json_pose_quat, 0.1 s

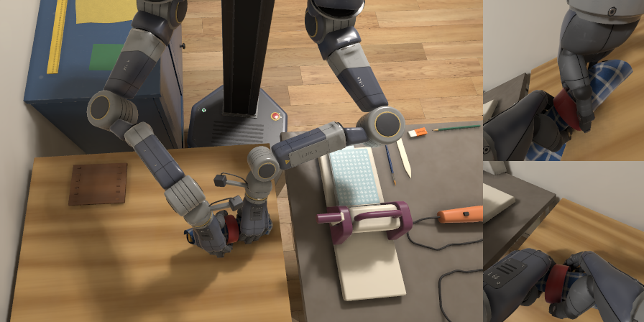R 588 -5 53, -35 27 -90, 93 19 -30, 68, tips 14 5 125, 21 89 125, 4 88 125, -13 82 122, -29 84 109. L 576 32 18, 8 -23 -97, -98 -20 -3, 15, tips 16 -31 122, 20 -62 124, 4 -60 124, -13 -61 122, -28 -63 110. Base. Camera 714 11 939, -35 1 -94, -8 100 4
{"right": {"position": [0.588, -0.005, 0.053], "rotation": [0.224, -0.638, -0.737, 0.012], "gripper": 0.068, "thumb": [0.014, 0.005, 0.125], "index": [0.021, 0.089, 0.125], "middle": [0.004, 0.088, 0.125], "ring": [-0.013, 0.082, 0.122], "little": [-0.029, 0.084, 0.109]}, "left": {"position": [0.576, 0.032, 0.018], "rotation": [0.066, 0.766, -0.630, 0.104], "gripper": 0.015, "thumb": [0.016, -0.031, 0.122], "index": [0.020, -0.062, 0.124], "middle": [0.004, -0.060, 0.124], "ring": [-0.013, -0.061, 0.122], "little": [-0.028, -0.063, 0.110]}, "base": [0.000, 0.000, 0.000]}

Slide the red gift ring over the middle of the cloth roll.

{"right": {"position": [0.587, -0.004, 0.053], "gripper": 0.053, "thumb": [0.016, 0.026, 0.124], "index": [0.020, 0.077, 0.125], "middle": [0.004, 0.081, 0.124], "ring": [-0.013, 0.083, 0.122], "little": [-0.028, 0.084, 0.109]}, "left": {"position": [0.576, 0.031, 0.017], "rotation": [0.069, 0.768, -0.628, 0.103], "gripper": 0.000, "thumb": [0.017, -0.049, 0.117], "index": [0.021, -0.053, 0.121], "middle": [0.004, -0.056, 0.122], "ring": [-0.013, -0.058, 0.122], "little": [-0.027, -0.061, 0.109]}}
